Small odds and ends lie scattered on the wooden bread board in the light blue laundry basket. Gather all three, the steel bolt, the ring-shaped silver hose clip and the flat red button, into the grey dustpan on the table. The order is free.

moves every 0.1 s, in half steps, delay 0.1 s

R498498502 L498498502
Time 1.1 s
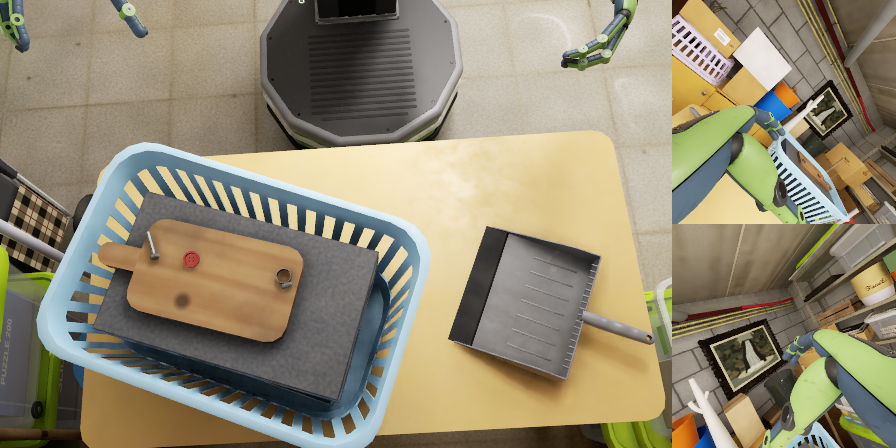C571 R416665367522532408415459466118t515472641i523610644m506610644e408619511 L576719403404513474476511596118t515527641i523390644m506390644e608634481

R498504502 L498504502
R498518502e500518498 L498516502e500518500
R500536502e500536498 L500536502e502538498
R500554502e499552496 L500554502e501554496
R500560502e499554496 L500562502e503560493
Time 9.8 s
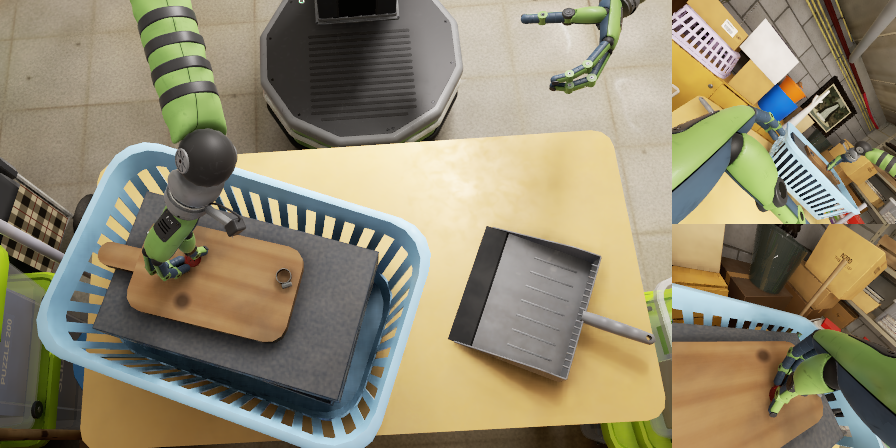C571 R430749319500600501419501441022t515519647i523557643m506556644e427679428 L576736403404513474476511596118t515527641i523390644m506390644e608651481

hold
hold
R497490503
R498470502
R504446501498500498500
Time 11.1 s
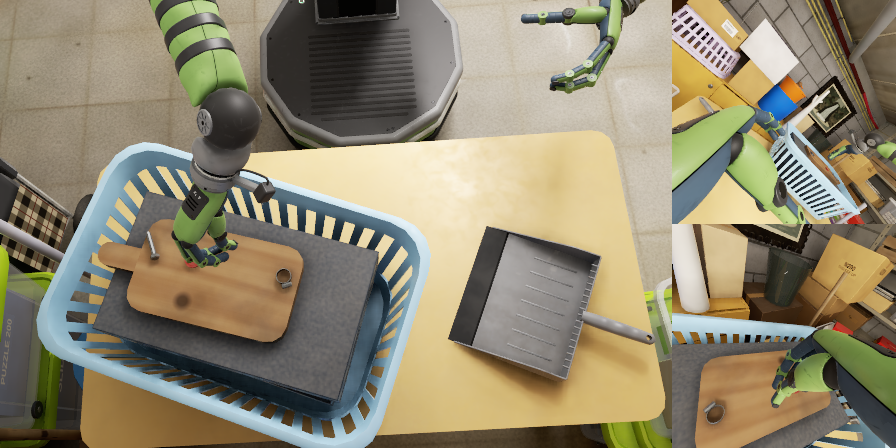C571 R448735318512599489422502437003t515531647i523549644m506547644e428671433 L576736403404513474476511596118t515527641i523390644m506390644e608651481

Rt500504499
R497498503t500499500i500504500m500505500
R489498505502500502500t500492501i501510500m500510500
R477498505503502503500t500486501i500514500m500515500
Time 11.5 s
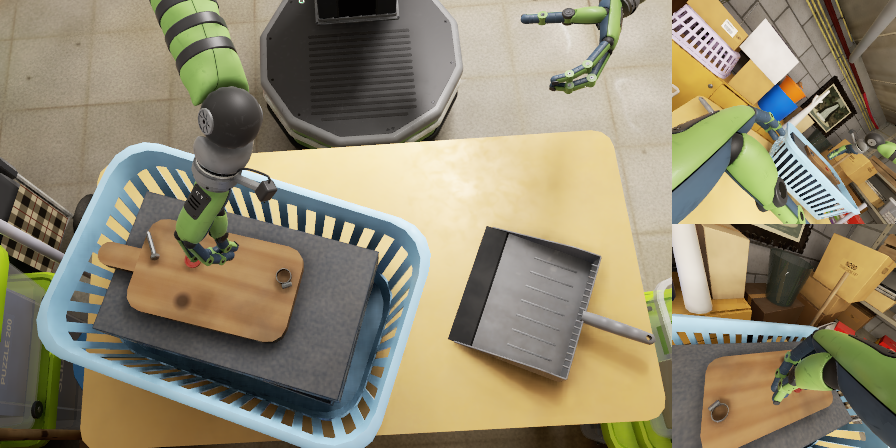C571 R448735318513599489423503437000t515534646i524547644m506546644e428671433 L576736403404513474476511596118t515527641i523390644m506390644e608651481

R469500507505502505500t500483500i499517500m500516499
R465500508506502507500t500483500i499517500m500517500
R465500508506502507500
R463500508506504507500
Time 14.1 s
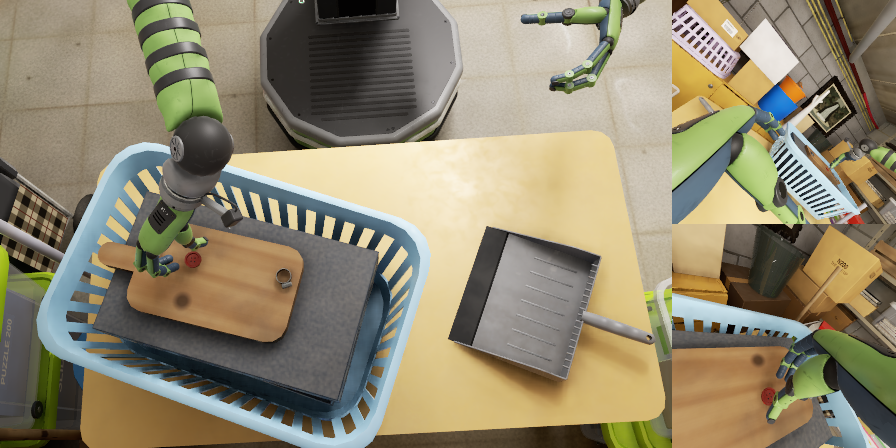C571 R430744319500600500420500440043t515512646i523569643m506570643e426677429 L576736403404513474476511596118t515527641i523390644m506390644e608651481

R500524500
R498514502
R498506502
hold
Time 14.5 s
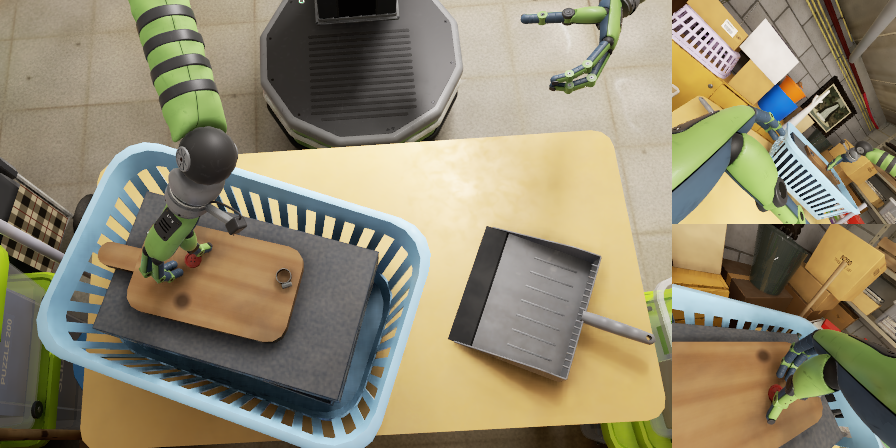C571 R430749319500600500420500440045t515511646i523570643m506571644e426679428 L576736403404513474476511596118t515527641i523390644m506390644e608651481

hold
Rt500505500i500496500m500495500
hold
Rt500505500i500496500m500495500
Rt500505500i500496500m500495500
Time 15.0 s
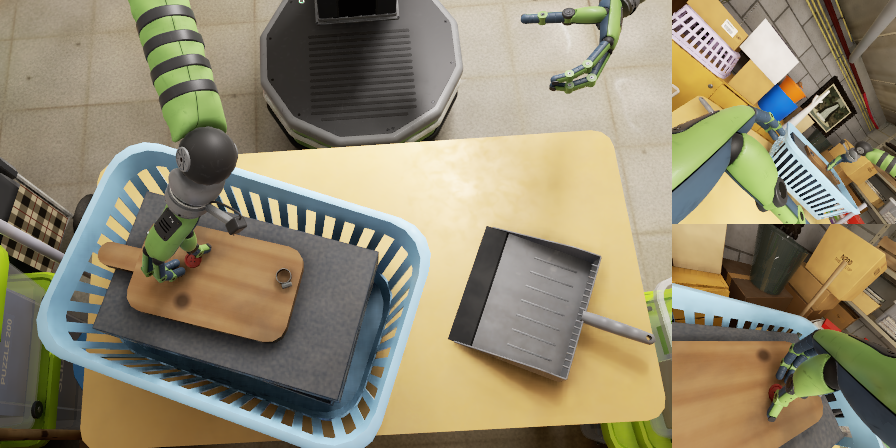C571 R430749319500600500420500440037t515514646i523567643m506567643e426679428 L576736403404513474476511596118t515527641i523390644m506390644e608651481

Rt500505500i500496500m500495500
Rt500505500i500496500m500495500
Rt500505500i500496500m500495500
Rt500505500i500496500m500495500
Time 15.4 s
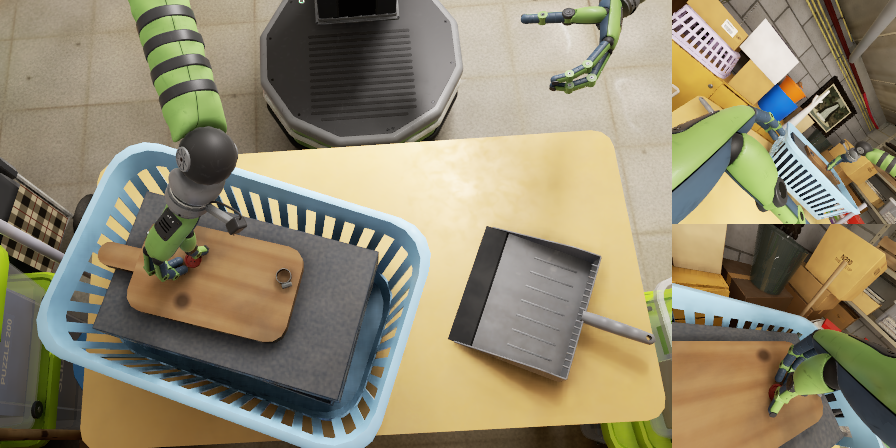C571 R430749319500600500420500440027t515519647i523562643m506560644e426679428 L576736403404513474476511596118t515527641i523390644m506390644e608651481

Rt500505500i500496500m500495500
Rt500505500i500496500m500495500
Rt500501500i499500500m500499500
Rt500505500i499499499m500499499
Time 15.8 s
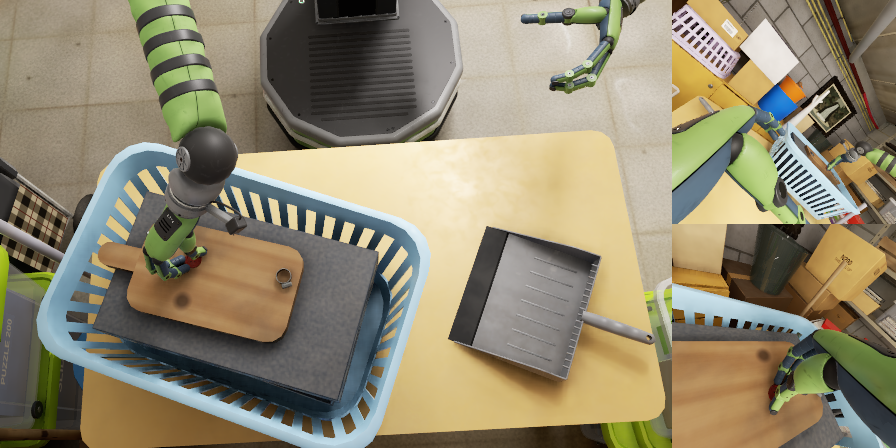C571 R430749319500600500420500440020t515522647i523558644m506556644e426679428 L576736403404513474476511596118t515527641i523390644m506390644e608651481

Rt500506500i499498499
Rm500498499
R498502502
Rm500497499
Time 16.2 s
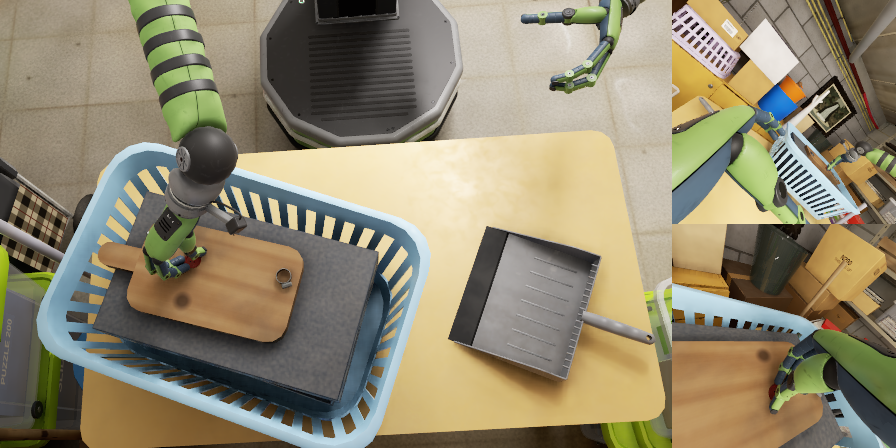C571 R430749319500600500420500440020t515523647i522558643m506557644e426679428 L576736403404513474476511596118t515527641i523390644m506390644e608651481

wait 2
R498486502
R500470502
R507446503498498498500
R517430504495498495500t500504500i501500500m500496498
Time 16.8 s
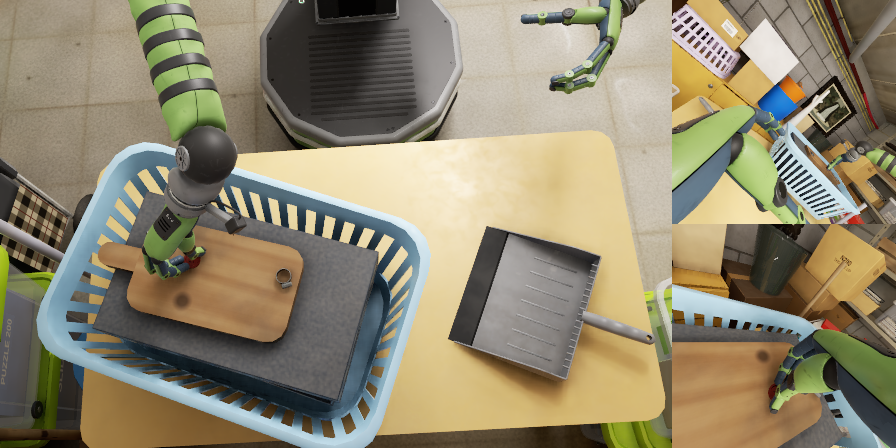C571 R430748319500600500420500440019t515523647i522557643m506558645e426679428 L576736403404513474476511596118t515527641i523390644m506390644e608651481

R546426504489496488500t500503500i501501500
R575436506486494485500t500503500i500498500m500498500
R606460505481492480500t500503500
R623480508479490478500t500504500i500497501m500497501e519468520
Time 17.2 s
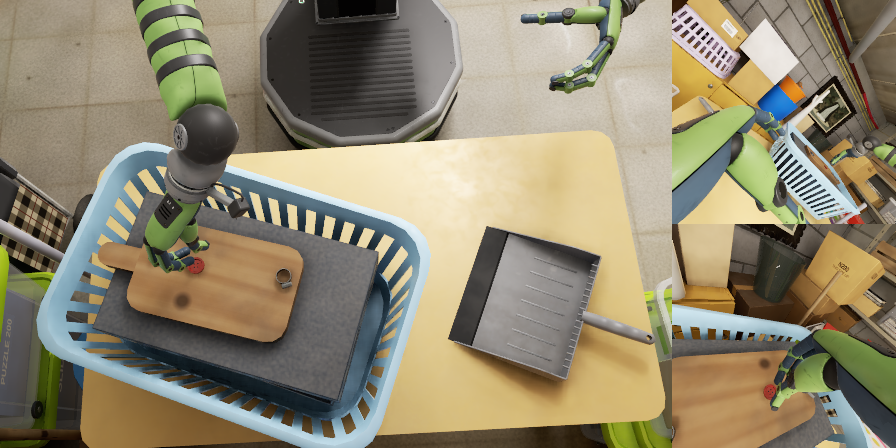C571 R437737319505600495421501439014t515527647i523557643m506554643e427674431 L576736403404513474476511596118t515527641i523390644m506390644e608651481

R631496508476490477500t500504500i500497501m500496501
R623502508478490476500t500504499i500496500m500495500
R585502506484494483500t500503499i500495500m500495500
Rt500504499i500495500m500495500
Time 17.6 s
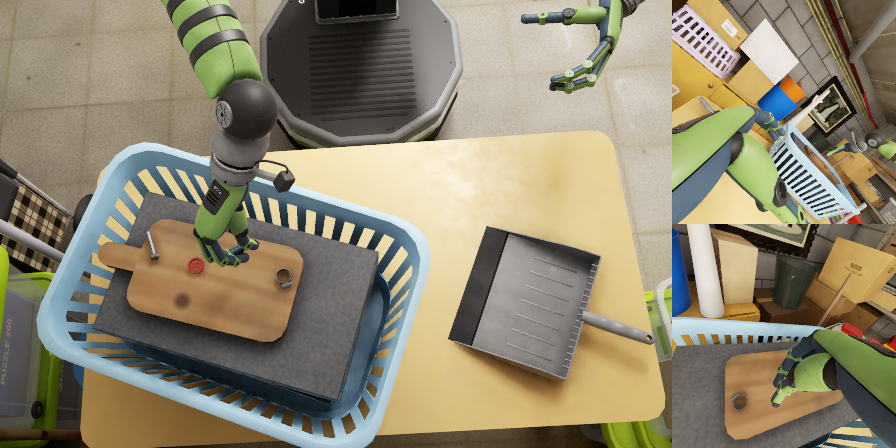C571 R459735318518597483425502434004t515532646i523553644m506549644e430669434 L576736403404513474476511596118t515527641i523390644m506390644e608651481

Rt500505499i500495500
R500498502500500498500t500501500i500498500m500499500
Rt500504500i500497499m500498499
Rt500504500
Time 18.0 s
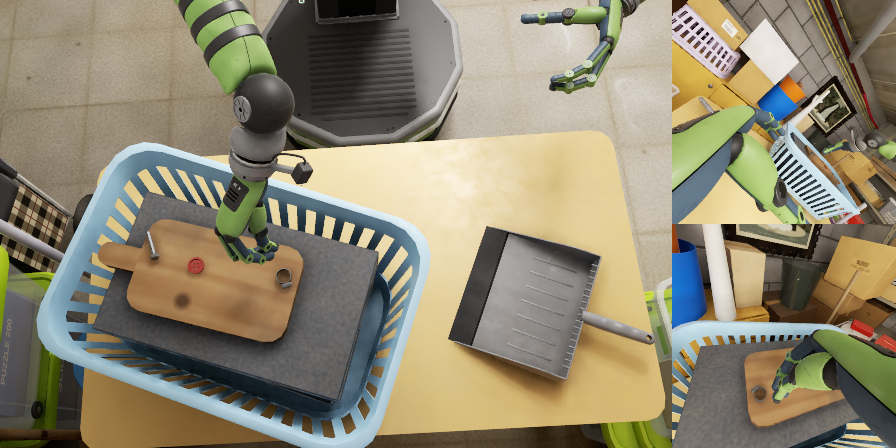C571 R464735318522596480426503433000t515535646i523548644m506546644e430668435 L576736403404513474476511596118t515527641i523390644m506390644e608651481

R490498502500500502500t500503500i500500499m500500499
R476498503503502503500t500491501i501509500m500510500
R460498503506502507500t500479501i501516500m500517500
R447498501508504508500t500475500i500522500m500519499
R441500501510504510500i499516500m500517499
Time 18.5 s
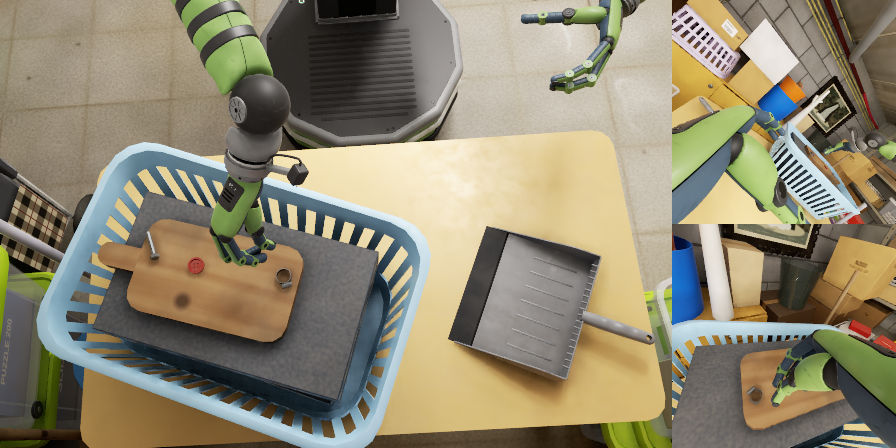C571 R461735318520596481425503434013t515527647i524556644m506555644e430668435 L576736403404513474476511596118t515527641i523390644m506390644e608651481

R434500500513506512500m500510500
R431500501513506513500m500505501
R431498501514506515500
R433498501514504515500
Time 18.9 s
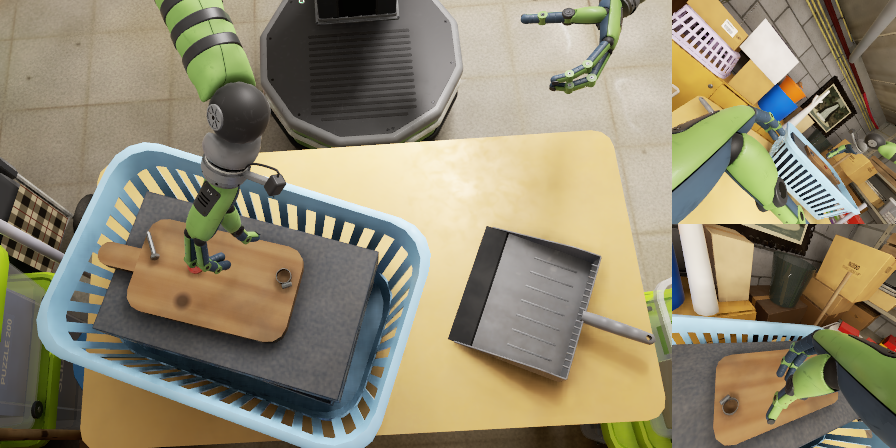C571 R451735319514598487423502436046t515511646i523572644m506571644e428670434 L576736403404513474476511596118t515527641i523390644m506390644e608651481

R434498500513504513500
R439500501511504512500
R445500502510504510500
R453500502508504508500
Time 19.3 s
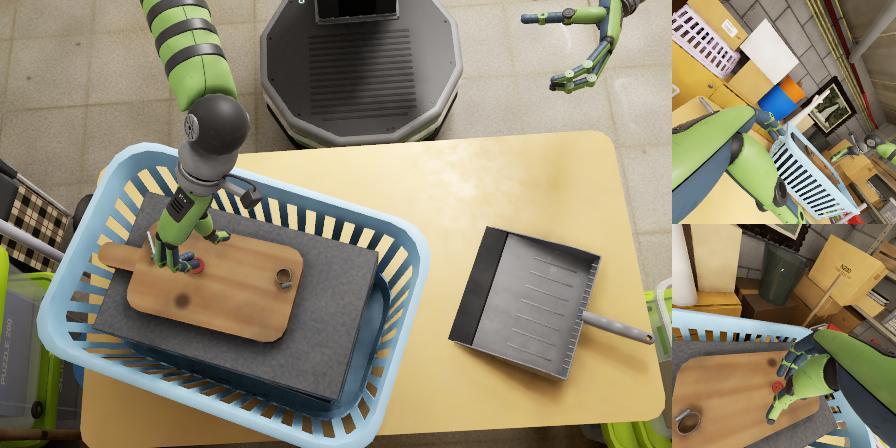C571 R439735319506600495421501438046t515511646i523572644m506572644e427673432 L576736403404513474476511596118t515527641i523390644m506390644e608651481

R462498502506504507500
R470498503503502505500
R478498503
R486498501502500502500
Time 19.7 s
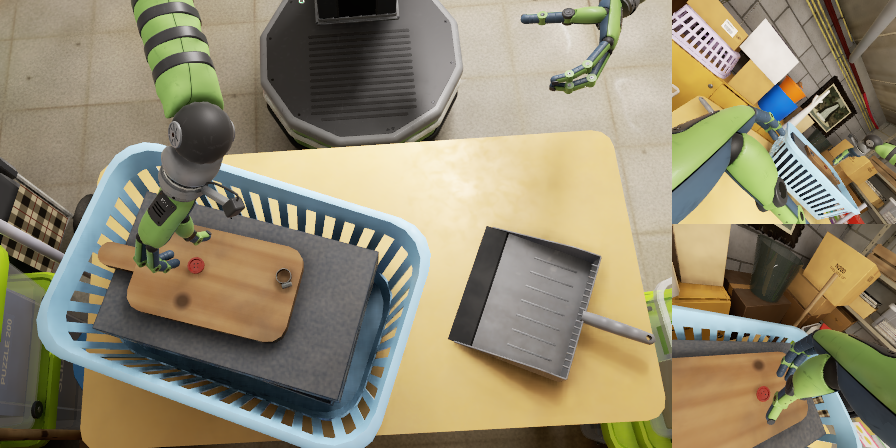C571 R432735320501600499420500440046t515511646i523572644m506572644e427675430 L576736403404513474476511596118t515527641i523390644m506390644e608651481

R492498502
hold
hold
hold
hold
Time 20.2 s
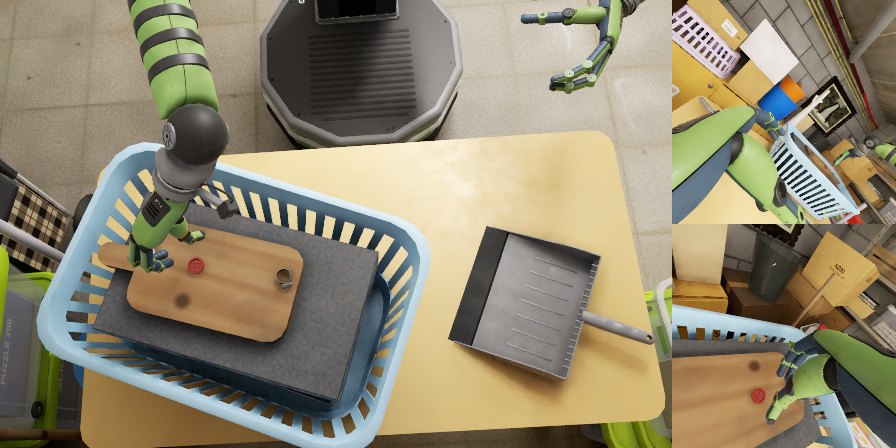C571 R430735320501600500420500440046t515511646i523572644m506572644e427675430 L576736403404513474476511596118t515527641i523390644m506390644e608651481

R501516496t499500500i500499500m500499500
R504534489500500502500
R507550484
R507552486
R504548491t501500500
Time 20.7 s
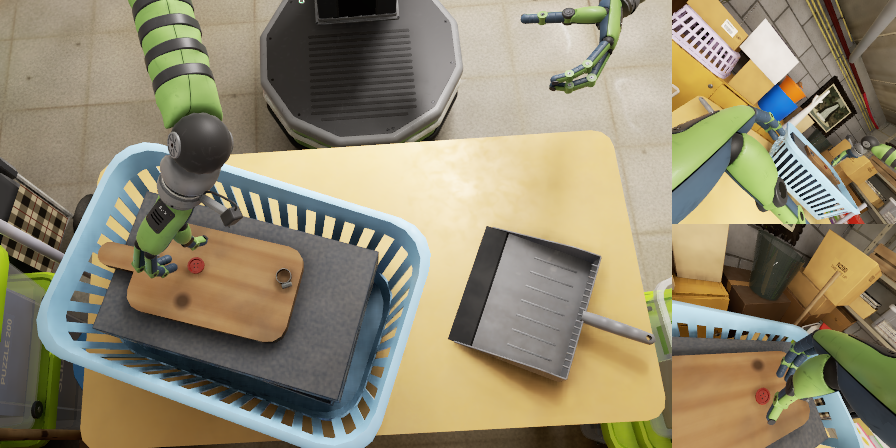C571 R431740318500600500420500440045t514511646i523571644m506571644e428678428 L576736403404513474476511596118t515527641i523390644m506390644e608651481

R501542496
R500534498
R500526500
R500516502
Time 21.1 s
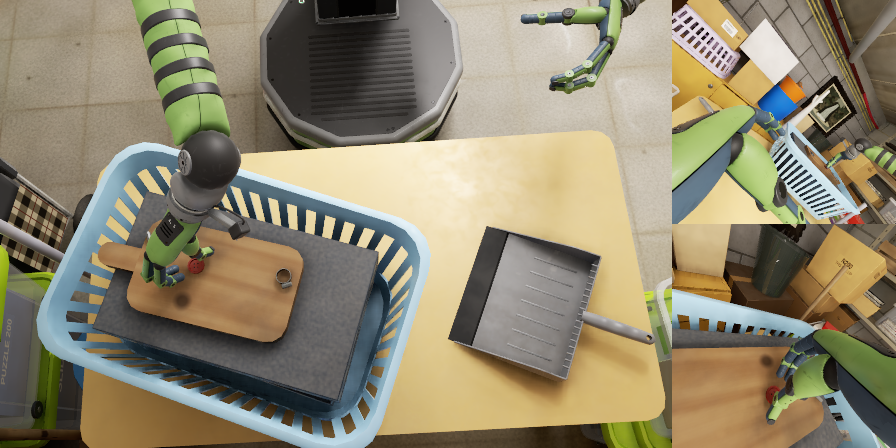C571 R431748316500600500420500440045t515511646i523571644m506571644e428681426 L576736403404513474476511596118t515527641i523390644m506390644e608651481

hold
hold
R500498502
R500496500
R502498500
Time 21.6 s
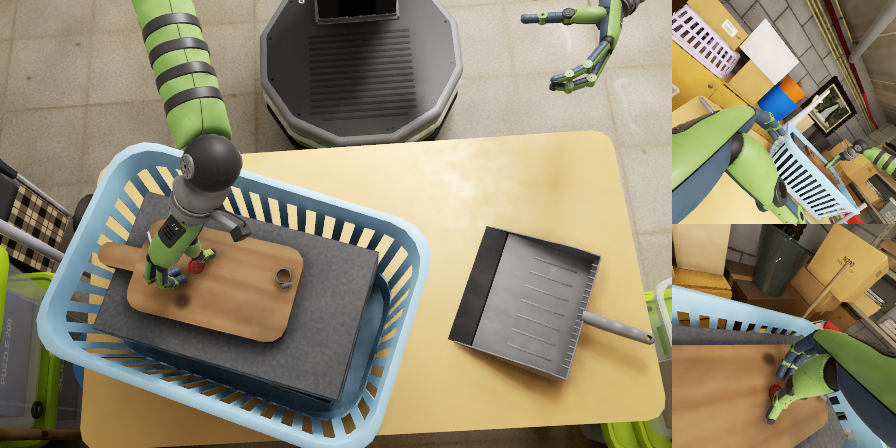C571 R432749316500600500420500440045t515511646i523571644m506571644e428682426 L576736403404513474476511596118t515527641i523390644m506390644e608651481

R502502500t499500500
hold
hold
Rt501503500i500497500m500497500
R498502502t501505500i500495500m500495500
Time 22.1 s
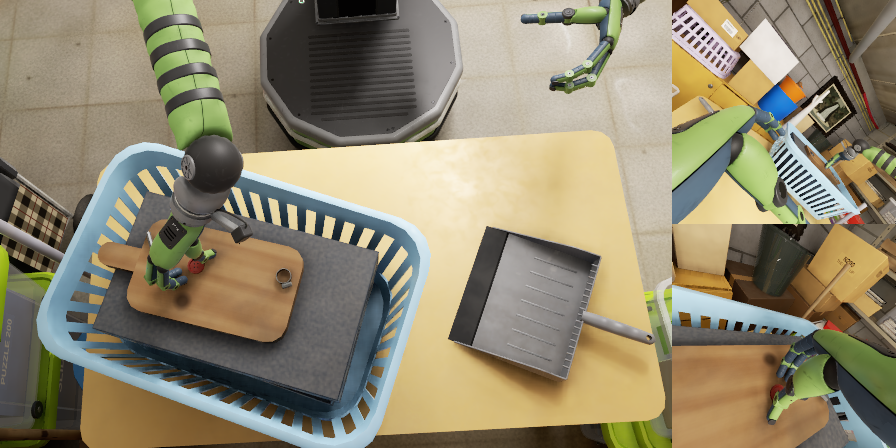C571 R432749316500600500420500440045t514511646i523571644m506571644e428682425 L576736403404513474476511596118t515527641i523390644m506390644e608651481

Rt501505500i500495500m500495500
Rt501505500i500495500m500495500
Rt500505500i500495500m500495500
Rt500505500i500495500m500495500
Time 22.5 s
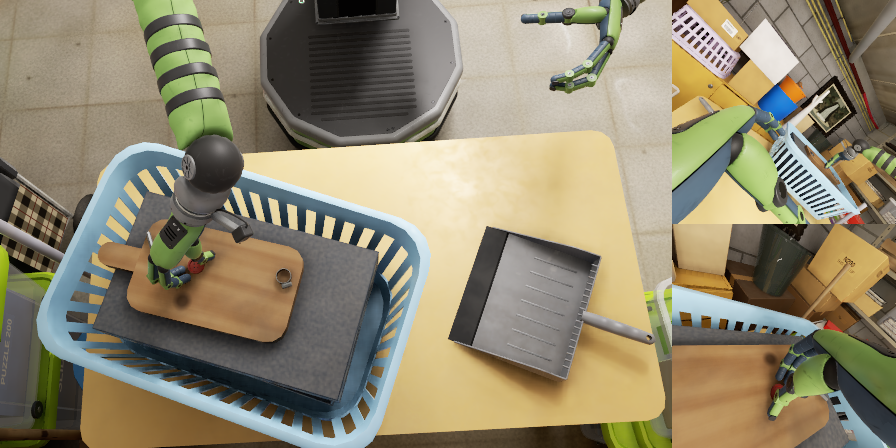C571 R432749316500600500420500440035t515516646i523565644m506565644e428682425 L576736403404513474476511596118t515527641i523390644m506390644e608651481

Rt500505500i500495500m500495500
Rt500505500i500495500m500495500
Rt500505500i500495500m500495500
Rt501500500i500495500m500499500
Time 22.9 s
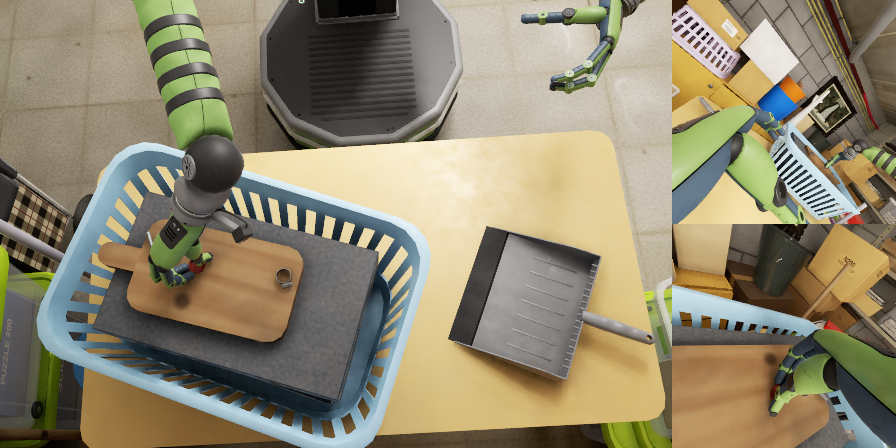C571 R432749316500600500420500440024t515520647i523558644m506559644e428683425 L576736403404513474476511596118t515527641i523390644m506390644e608651481

Rt500501500i500499500m500499499
Rt500505500i499499499m500498499
Rt500507501i499498499
hold
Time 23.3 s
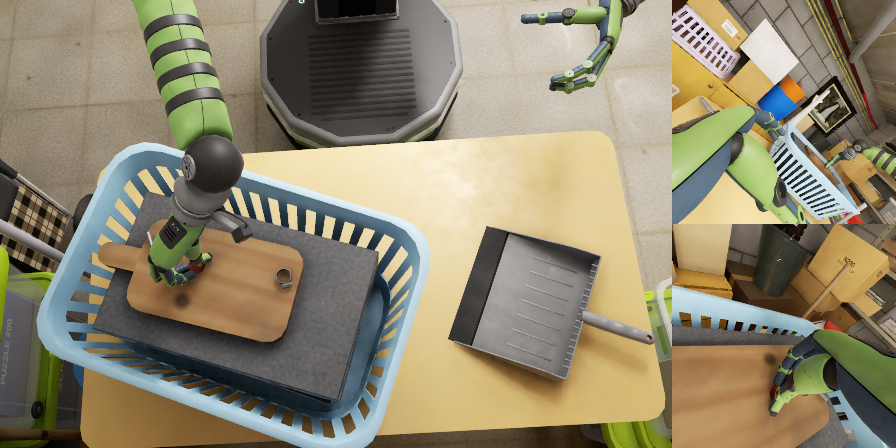C571 R432749316500600500420500440022t515520647i523556644m506557644e428683425 L576736403404513474476511596118t515527641i523390644m506390644e608651481

Rt501506500m500498499
hold
hold
hold
R497488503
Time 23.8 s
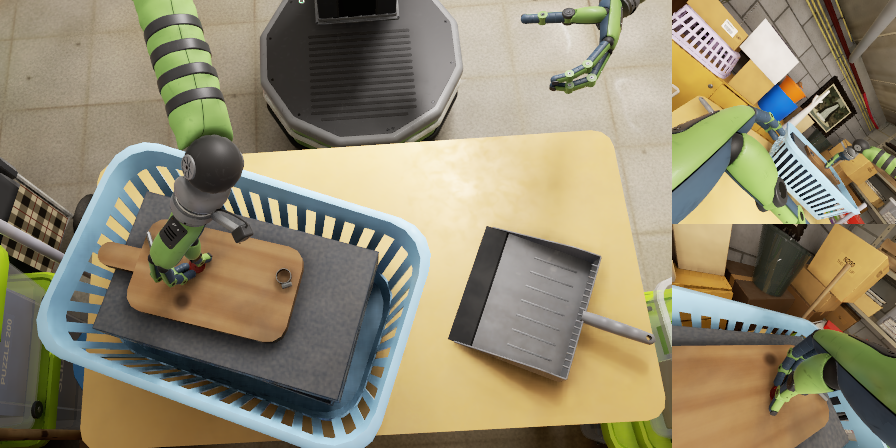C571 R432749316500600500420500440021t515521647i523556644m506557644e428682425 L576736403404513474476511596118t515527641i523390644m506390644e608651481

R498470502
R505448503498500498500
R515430505493498495500t500505500i500497499m500496499
R544428505490496490500t500504500i500497499m500497500
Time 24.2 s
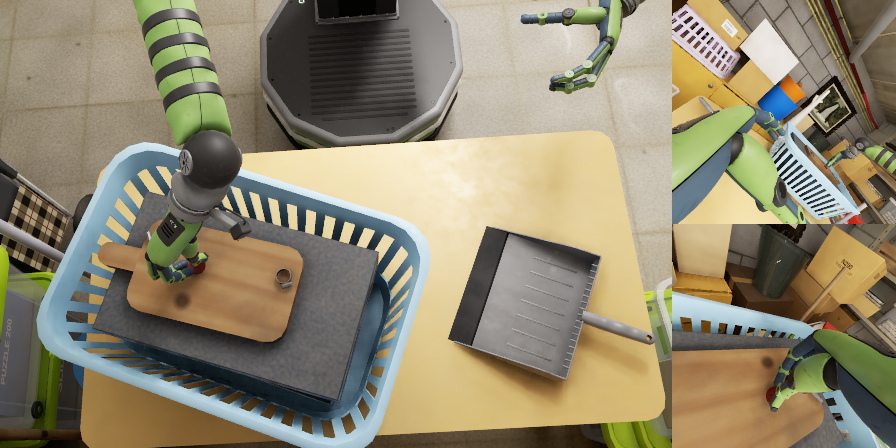C571 R433744316500600500420500440014t515526647i523554643m506555643e429682426 L576736403404513474476511596118t515527641i523390644m506390644e608651481

R573438506484494485500t499501500i500500501m500499501
R604460508481492480500t500504499i500498501m500497501e515462523
R586480508484494483500i500497501m500496501
Rt500505499i500495500m500495500
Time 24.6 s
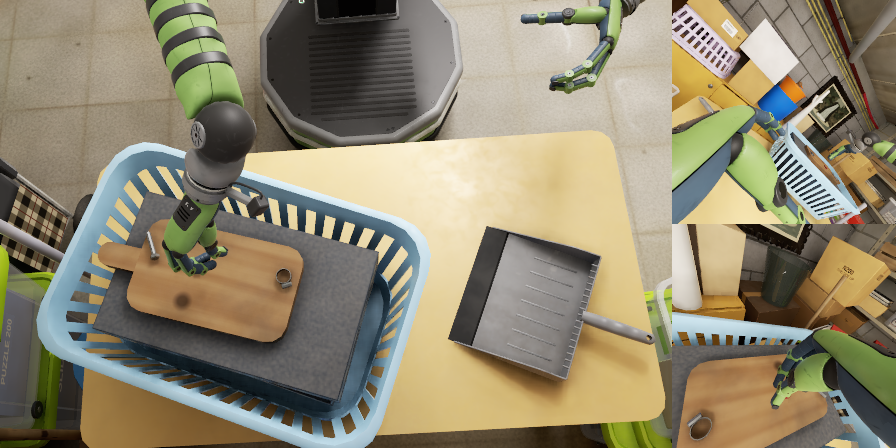C571 R446735316509599491423501437007t515530646i523552644m506552644e430676430 L576736403404513474476511596118t515527641i523390644m506390644e608651481

R515498505t500505500i500495500m500494500
Rt499504500i500495500
Rt500504500i500498499m500499499
Rt500506499i499497498m500499498
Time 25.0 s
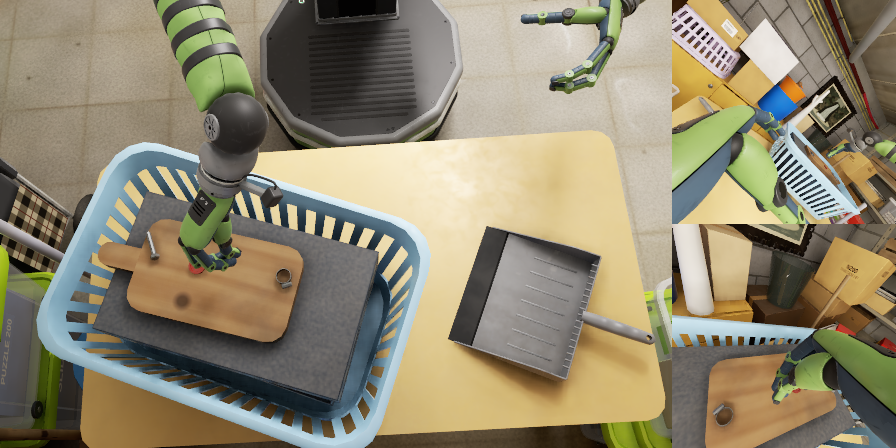C571 R450735316512599488423502436000t515535646i523547644m506546644e430673431 L576736403404513474476511596118t515527641i523390644m506390644e608651481

R493498504500500502500t500503500i500501499m500502499
R480498504503502503500t500490501i501511501m500511501
R473498506505502505500t500477501i500521501m500521502
R466500505505502505500t500475500i500522500m500516500
R466500505505502505500m500514499
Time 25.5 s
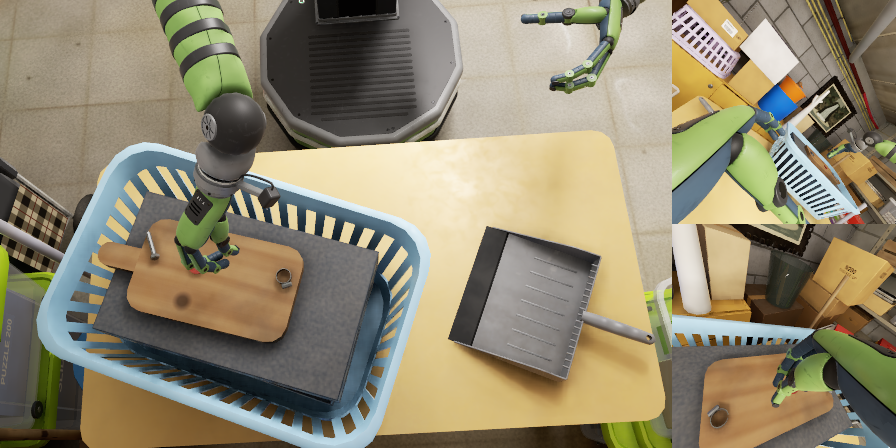C571 R447735316510599490423501437017t515526647i524558644m506558644e430673431 L576736403404513474476511596118t515527641i523390644m506390644e608651481

R464500506505502505500
R464498506506502507500m500505500
R463500508508502507500
R463500508508502507500
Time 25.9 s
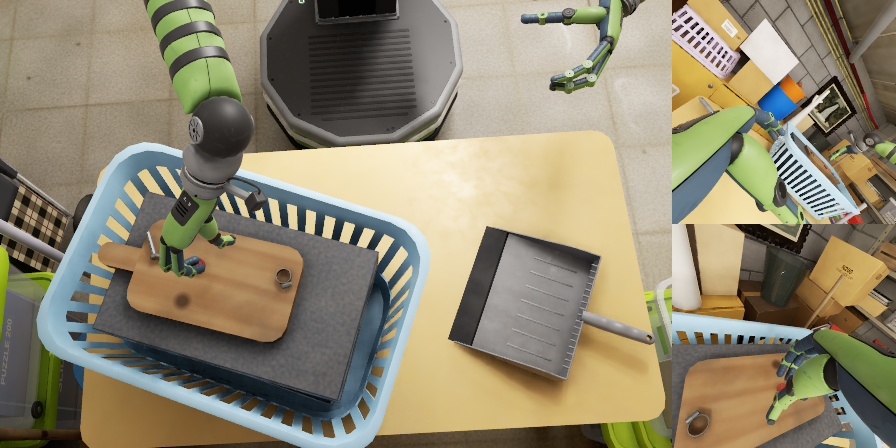C571 R442735317507600493422501438047t515510646i523572644m506572643e429674431 L576736403404513474476511596118t515527641i523390644m506390644e608651481

R463500508508502507500
R466500505506502507500
R470498505505502505500
R475498506503502503500
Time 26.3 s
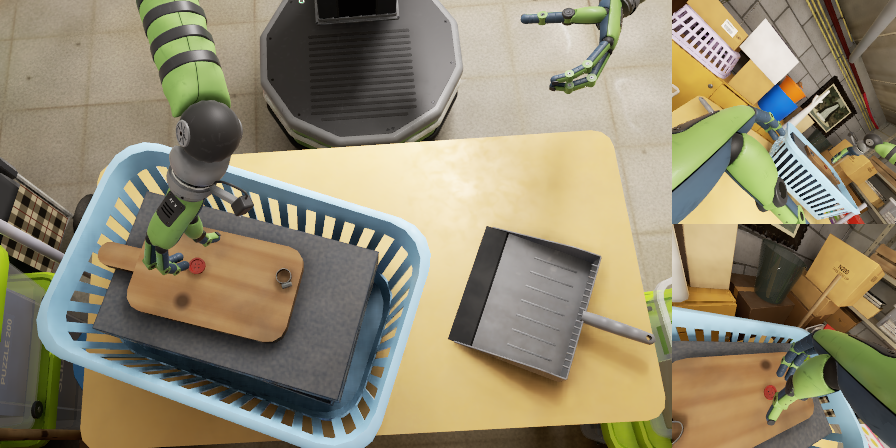C571 R436735319503600497421501439047t515510646i523572644m506572644e428675430 L576736403404513474476511596118t515527641i523390644m506390644e608651481

R477500505503502503500
R481500506
hold
R493498504500500502500
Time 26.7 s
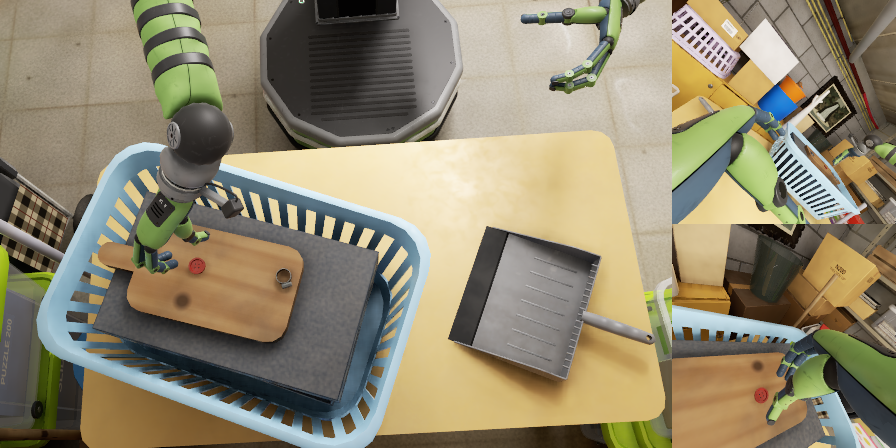C571 R432735319501600499420500439047t515510646i523572644m506572644e427675430 L576736403404513474476511596118t515527641i523390644m506390644e608651481

hold
hold
hold
hold
R501516496t500501500i500499500
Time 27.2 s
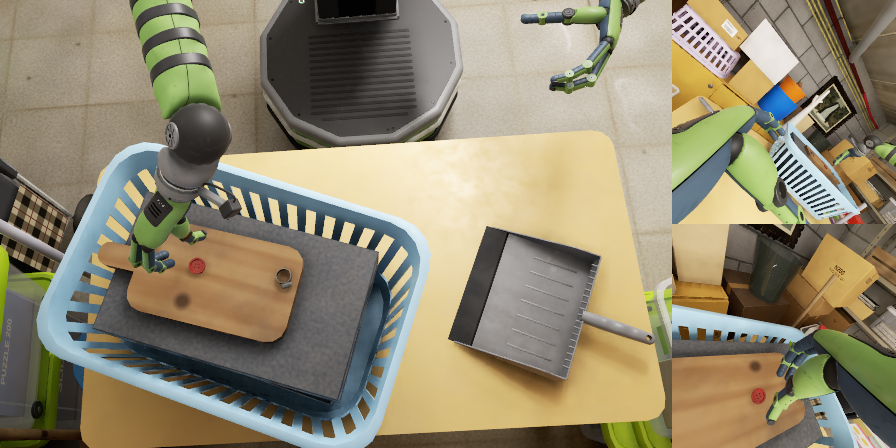C571 R431735319500600499420500439047t515510646i523572644m506572644e427675430 L576736403404513474476511596118t515527641i523390644m506390644e608651481

R504532489502502500500t500504501i499497500m500499500
R505548485t500501500i500499500
R505552485
R502548489
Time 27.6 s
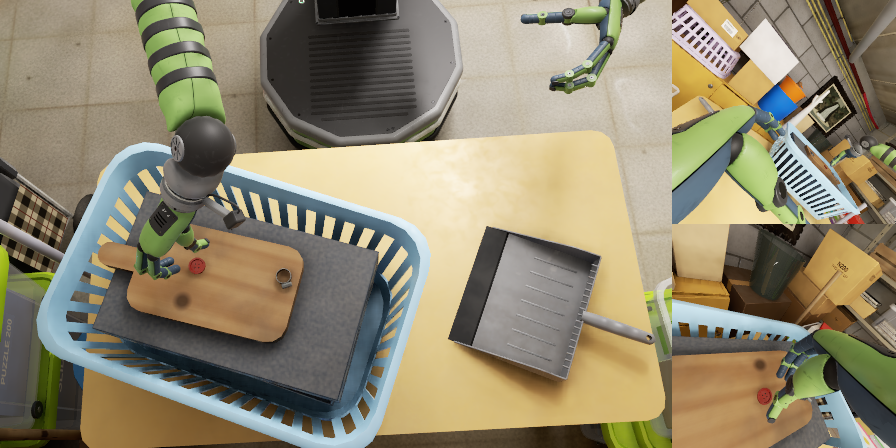C571 R431741317500600500420500440044t515512646i523570644m506571643e428678428 L576736403404513474476511596118t515527641i523390644m506390644e608651481

R501544496
R500534498
R500526502
R500516502
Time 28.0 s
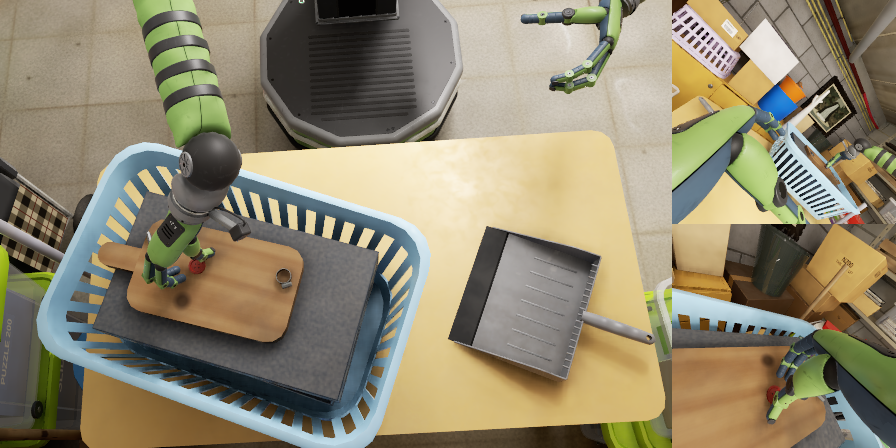C571 R432748316500600500420500440045t515511646i523571644m506571643e428682426 L576736403404513474476511596118t515527641i523390644m506390644e608651481

hold
hold
R500498500
R500496500t500499500
R500498500
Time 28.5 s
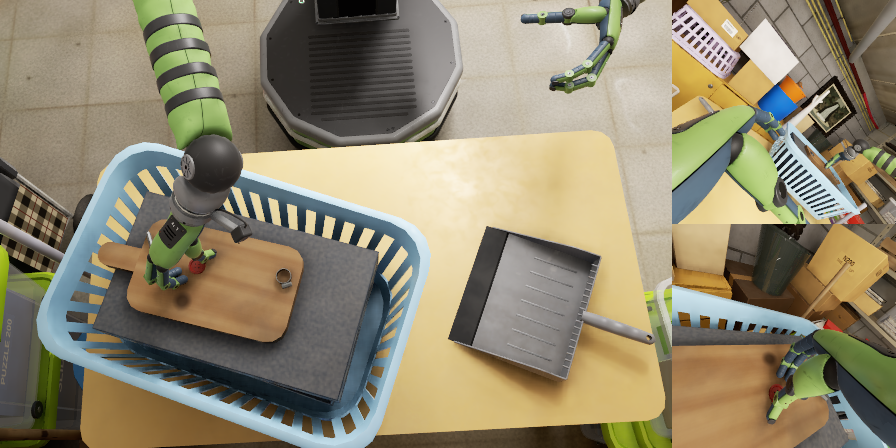C571 R432749316500600500420500440045t515511646i523571644m506571643e428682426 L576736403404513474476511596118t515527641i523390644m506390644e608651481

R500502500
Rt501500500
Rt501505500i500495500m500495500
hold
Rt500505500i500495500m500495500
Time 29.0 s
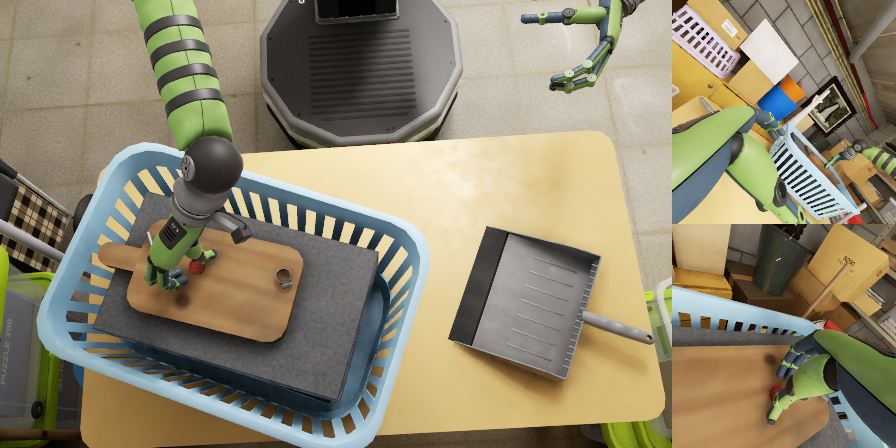C571 R432749316500600500420500440044t514511646i523570644m506570643e429683425 L576736403404513474476511596118t515527641i523390644m506390644e608651481

Rt500505500i500495500m500495500
Rt500505500i500495500m500495500
Rt500505500i500495500m500495500
Rt500505500i500495500m500495500
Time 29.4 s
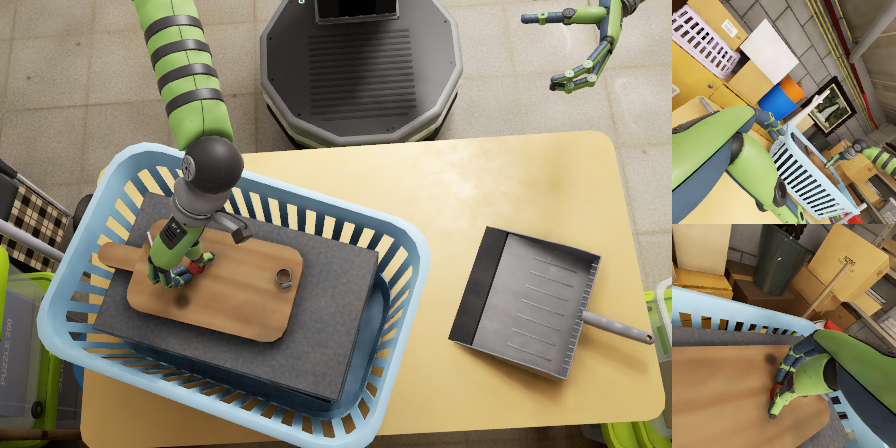C571 R432749316500600500420501440030t515518647i523562644m506563643e429683425 L576736403404513474476511596118t515527641i523390644m506390644e608651481

Rt500505500i500495500m500495500
Rt500505500i500495500m500495500
Rt501500500i500494500m500501500
R498502502t500503500i499499499m500500499
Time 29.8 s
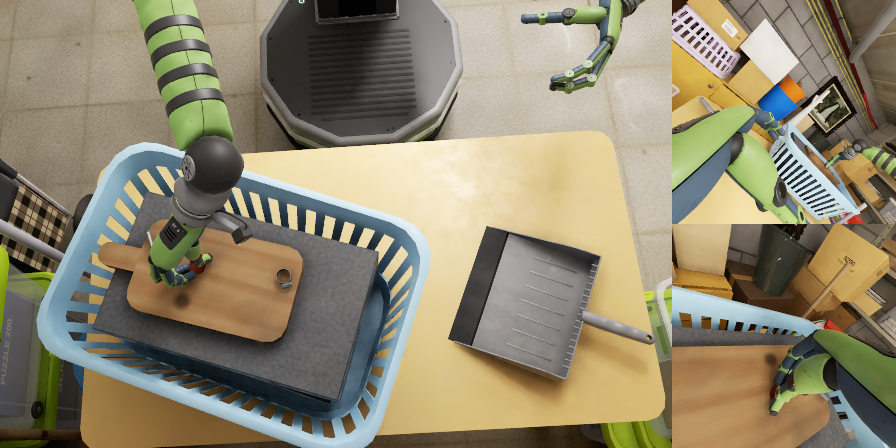C571 R432749316500600500420501440021t515521647i524557644m506557644e429683425 L576736403404513474476511596118t515527641i523390644m506390644e608651481

Rt500506500i499498498m500498499
hold
hold
Rt501506500i500499500
